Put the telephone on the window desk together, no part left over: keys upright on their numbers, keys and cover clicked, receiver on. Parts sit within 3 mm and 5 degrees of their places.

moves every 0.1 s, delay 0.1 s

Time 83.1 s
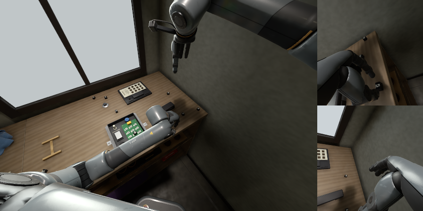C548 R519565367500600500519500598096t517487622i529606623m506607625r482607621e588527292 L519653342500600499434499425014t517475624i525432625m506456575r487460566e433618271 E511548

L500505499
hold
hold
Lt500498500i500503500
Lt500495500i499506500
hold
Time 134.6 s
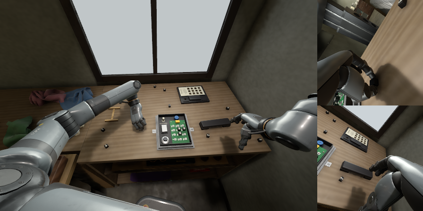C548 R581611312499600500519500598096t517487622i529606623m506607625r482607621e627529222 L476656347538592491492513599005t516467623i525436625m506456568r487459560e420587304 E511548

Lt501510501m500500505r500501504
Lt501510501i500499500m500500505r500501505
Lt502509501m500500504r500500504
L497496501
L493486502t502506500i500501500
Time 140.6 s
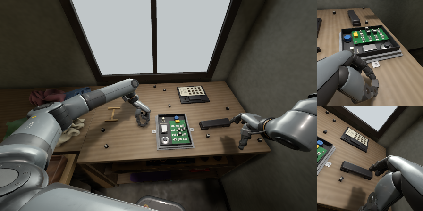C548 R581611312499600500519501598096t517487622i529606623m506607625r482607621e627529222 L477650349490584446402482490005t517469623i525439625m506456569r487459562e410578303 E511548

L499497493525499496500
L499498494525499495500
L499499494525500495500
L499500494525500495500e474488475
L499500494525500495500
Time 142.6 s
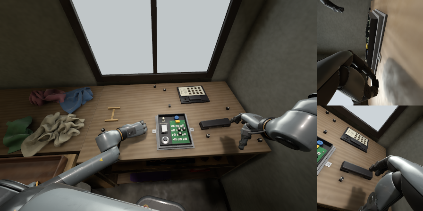C548 R581611312499600500519501598096t517487622i529606623m506607625r482607621e627529222 L476652344511564576403524493005t517469624i525439625m506455566r487458559e394600242 E511548

L499503500500500499500
L499506500500500498500
L499507499500500498500
L499507499500500498500
L499504499500500498500
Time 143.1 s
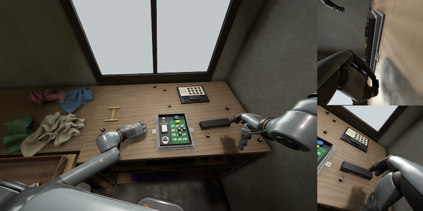C548 R581611312499600500519500598096t517487622i529606623m506607625r482607621e627529222 L476655344512564576404526493005t517469624i525439625m506456568r487459560e395601241 E511548

hold
hold
Lt500497499i499504499
Lt500499500i500501500
Lt500501500i500499500
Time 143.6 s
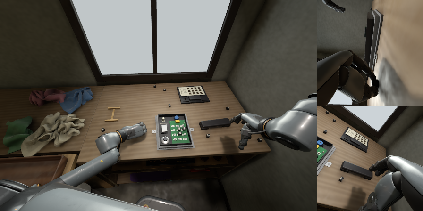C548 R581611312499600500519500598096t517487622i529606623m506607625r482607621e627529222 L475655344513564576404527493005t517469624i525439625m506456568r487459560e396602241 E511548

Lt500501500i500499500
Lt500502500i500498500
Lt500503500i500497500
Lt501505500i501494500m500500501r500500501
Lt500503500i500496500m500500504r500501503
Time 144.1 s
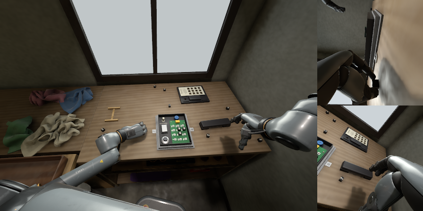C548 R581611312499600500519500598096t517487622i529606623m506607625r482607621e627529222 L475655344513564576404527493010t517472624i525436626m506456568r487459560e396602241 E511548

Lm500500505r500501505
Lm500500505
Lr500500503
hold
L500499499
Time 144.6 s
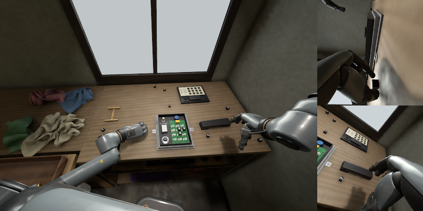C548 R581611312499600500519500598096t517487622i529606623m506607625r482607621e627529222 L475655344513564576404527493013t517474624i525433626m506457574r487460566e396602241 E511548

L499493492
L497486484
L496484480
L496485482
L498491489
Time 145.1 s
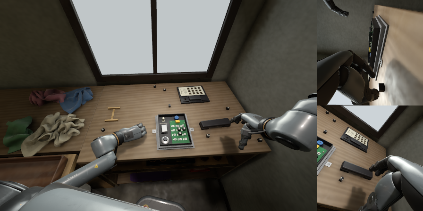C548 R581611312499600500519500598096t517487622i529606623m506607625r482607621e627529222 L474650337513564576404527493014t517475624i525433626m506456574r487460566e393598236 E511548

hold
hold
hold
L500484501498501501500t500499500i500502500
L501470502496503502500
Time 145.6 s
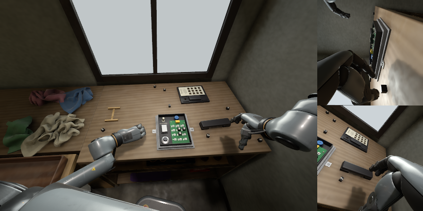C548 R581611312499600500519501598096t517487622i529606623m506607625r482607621e627529222 L474648335513564575404527493014t517475624i525433626m506456574r487460566e392597233 E511548

L503474506490506506500e473461546
L505486511484509510500t500499500e475448570
L505492513481511513500e485439578
L503496513481510513500e497444569
L502498512482509511500e507459556
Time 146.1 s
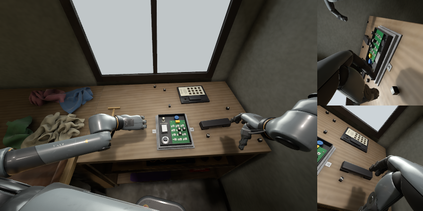C548 R581611312499600500519500598096t517487622i529606623m506607625r482607621e627529222 L476638340510584553400509504011t517473624i525435626m506456574r487460566e381569266 E511548

L502498512482508511500e513479545
L504499514477510512500e521496545
L508500516471512513500e532510551
L510500518468513513500
L510502518467512513500
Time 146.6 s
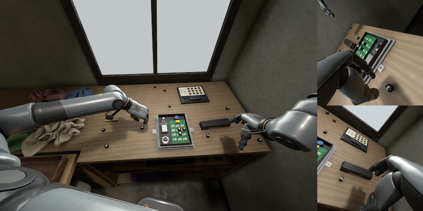C548 R581611312499600500519500598096t517487622i529606623m506607625r482607621e628529222 L478639348495599510403493523011t517473624i525435626m506456574r487460566e395568293 E511548

L508509513473510511500
L504517506480507509500
L501515501489504505500
L500506500
hold
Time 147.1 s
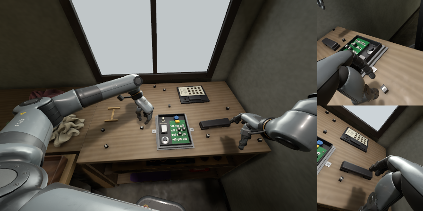C548 R581611312499600500519500598096t517487622i529606623m506607625r482607621e627529222 L479644350483597480407491537011t517473624i525435626m506456574r487460566e412574306 E511548

hold
L498499497505488499500
L495498495509477497500t500502500i500498500
L492497493512472495500
L492496493512471494500
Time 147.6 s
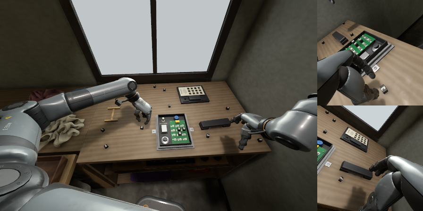C548 R581611312499600500519501598096t517487622i529606623m506607625r482607621e627529222 L477643349490599488401491509013t517474624i525433626m506456574r487460566e400572297 E511548

L494499494511474494500
L496502495509479494500
L499502497505488496500e487492486
hold
L500500500
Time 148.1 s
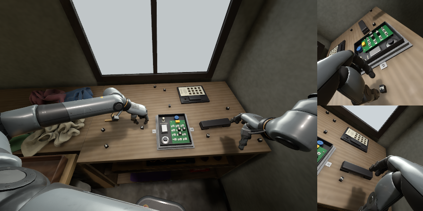C548 R581611312499600500519500598096t517487622i529606623m506607625r482607621e627529223 L476643348499600500402499478014t517475624i525433626m506456574r487460566e390568287 E511548

hold
hold
hold
L500511500
L500522500
L500526500
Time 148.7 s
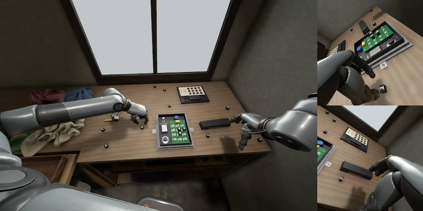C548 R581611312499600500519500598096t517487622i529606623m506607625r482607621e627529222 L476645347499600499402499478014t517475624i525433626m506456574r487460566e391568288 E511548

L500523501
L500514500
L500505499
hold
hold
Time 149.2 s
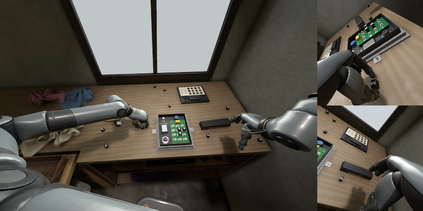C548 R581611312499600500519500598096t517487622i529606623m506607625r482607621e627529222 L476655347499600499402499478014t517475624i525433626m506456574r487460566e393573288 E511548

hold
hold
hold
L500499501
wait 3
Lt500494500i499508500
hold
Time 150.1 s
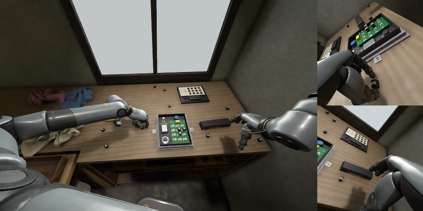C548 R581611312499600500519500598096t517487622i529606623m506607625r482607621e627529222 L476654347499600499402499478014t517475624i525433626m506456574r487460566e393573288 E511548

Lt500494500i499508499
Lt500494500i499508499
Lt501496499i500506498
Lt501495498i499507498m500500497r500500498
Lr500500497
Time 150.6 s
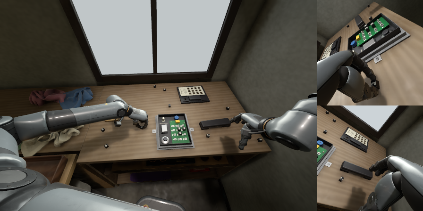C548 R581611312499600500519500598096t517487622i529606623m506607625r482607621e627529222 L476654347499600499402499478005t516470624i525441626m506456574r487460566e393573288 E511548

L500498500m500500497
L500490500m500500497r500500497
L500478500
L502469499
L506464499m500500498r500499498
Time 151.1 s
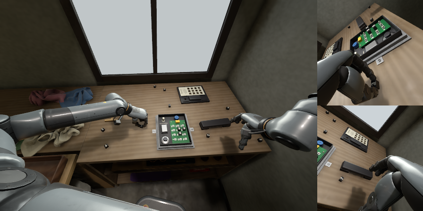C548 R581611312499600500519501598096t517487622i529606623m506607625r482607621e627529222 L476648347499600500402499478005t516470624i525441626m506456569r487460562e391569287 E511548

L519469500500499500500
L537481501500497500500
L550493501500497499500
L554498501500497500500
L555500500500496500500
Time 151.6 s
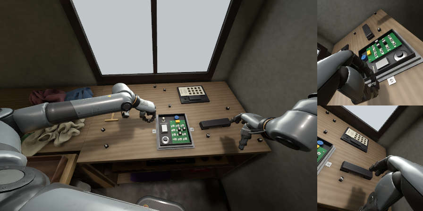C548 R581611312499600500519500598096t517487622i529606623m506607625r482607621e627529222 L490637348500600500403500475005t516470624i525441626m506456568r487459560e396572293 E511548

L556500500500496500500e537520522
L556499500500496499500e540518521
L555499501501497499500
L552502500501497500500
L546506500501497500500
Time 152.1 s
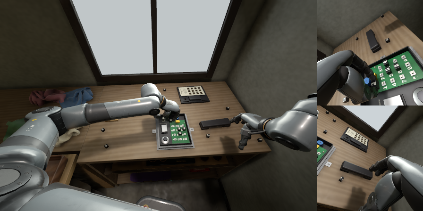C548 R581611312499600500519500598096t517487622i529606623m506607625r482607621e627529222 L523637349500600499405500468005t516470624i525441626m506456568r487459560e421584306 E511548

L533512500
L517518500
L506517501500499499500
hold
L500502499
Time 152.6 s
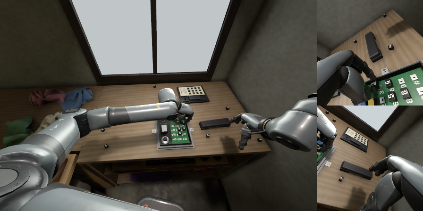C548 R581611312499600500519500598096t517487622i529606623m506607625r482607621e627529222 L536644349500600499406499466005t516470624i525441626m506456568r487459560e430588307 E511548

L500500499501500500500
hold
hold
L500502501500499501500
L500504501
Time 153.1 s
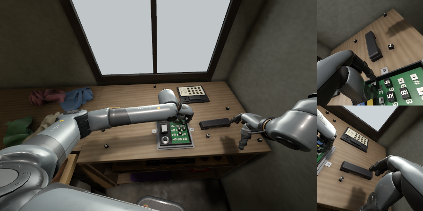C548 R581611312499600500519500598096t517487622i529606623m506607625r482607621e627529222 L536644349500600500406500466005t516470624i525441626m506456568r487459560e430589307 E511548

L501505501500499501500
L500505500
L500504500
L500504500
L500503500
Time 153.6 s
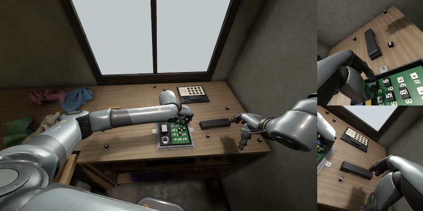C548 R581611312499600500519500598096t517487622i529606623m506607625r482607621e627529222 L536647349499600499407498464005t516470624i525441626m506456568r487459560e432590307 E511548

hold
hold
hold
Lt501497500i500503499
Lt500499500i500501500
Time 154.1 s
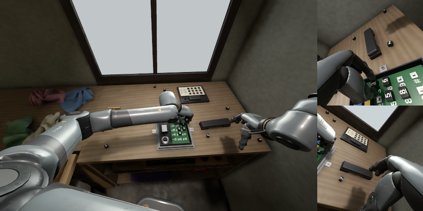C548 R581611312499600500519500598096t517487622i529606623m506607625r482607621e627529222 L536647349499600499407499464005t516470624i525441626m506456568r487459560e432590307 E511548

Lt500501500i500499500
Lt500502500i500498500
Lt500502500i500498500
Lt500503500i500497500
Li500496500
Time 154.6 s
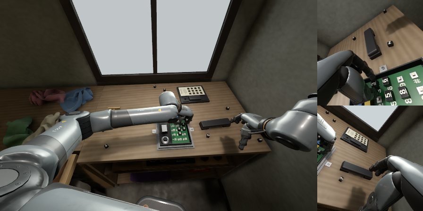C548 R581611312499600500519500598096t517487622i529606623m506607625r482607621e627529222 L536647349499600500407499464009t516473624i525439626m506456568r487459560e432590307 E511548

Lt500501500i500496500
Lt500499500i500496500
Li500496500
Li500496501
Li500495501
L500496500
L500490500
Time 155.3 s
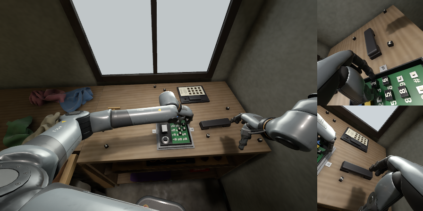C548 R581611312499600500519500598096t517487622i529606623m506607625r482607621e627529222 L536647349499600499407499464011t516474624i525436625m506456568r487459560e432590307 E511548

L500489500
Lm500500503r500501503
Lt501499500i500501500m500500505r500501505
L500500500i500502499m500500505r500501505
Lm500500504
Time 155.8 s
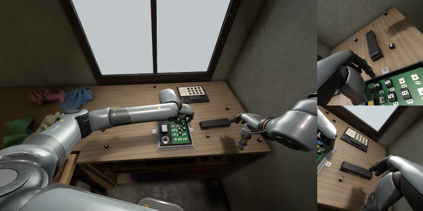C548 R581611312499600500519500598096t517487622i529606623m506607625r482607621e627529222 L536644349499600500407499464012t516473624i525432626m506457570r487460563e431589307 E511548

L495499499r500500502
L486499497500500499500
L484500497
L491503499
L498507500
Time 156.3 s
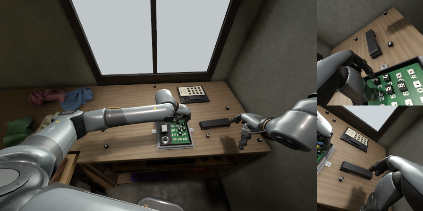C548 R581611312499600500519500598096t517487622i529606623m506607625r482607621e627529222 L531644348500600500407499464011t517473624i525434625m506457574r487460566e427589306 E511548

L501510500
L500510500
hold
hold
Li500497502
